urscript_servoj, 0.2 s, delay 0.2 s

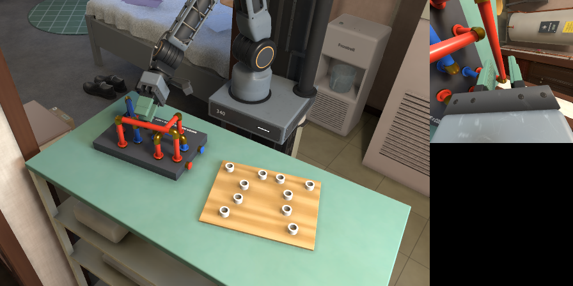R joints 22 8 131 -68 -32 134, 522 -91 1013, 84 18 -51, 49 13 86, 27. Torso joints 468. Base. Camera 1107 490 1623, -64 -39 -66, -54 84 3
servoj([0.3921, 0.1357, 2.2823, -1.1947, -0.5560, 2.3434])
rq_move(181)
set_torso([0.468])
set_base([0.000, 0.000, 0.0000])

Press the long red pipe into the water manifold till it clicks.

servoj([0.2382, 0.0359, 2.2731, -1.0300, -0.2046, 2.2060])
rq_move(152)
set_base([0.000, 0.000, -0.0001])
